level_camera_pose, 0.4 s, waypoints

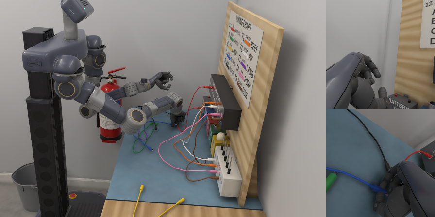R 115 790 1508, 0 100 1, 30 -1 95, 0, tips 18 36 105, 19 56 108, 7 43 66, -9 40 59, -21 40 53. L 88 562 1583, 94 33 8, -19 69 -70, 11, tips 17 -28 107, 18 -66 108, 6 -44 74, -10 -40 66, -22 -40 59. Base. Camera 786, 3 41 91, 100 -7 0
R529697627500600501530499595000t500500500i500500500m500500500r500500500l500500500 L522641646594533508481569430011t500500500i500500500m500500500r500500500l500500500 B500500500

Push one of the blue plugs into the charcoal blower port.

R529696627500600501530499595000t502515491i503485490m500501497r499502498l500501499 Lm500500501
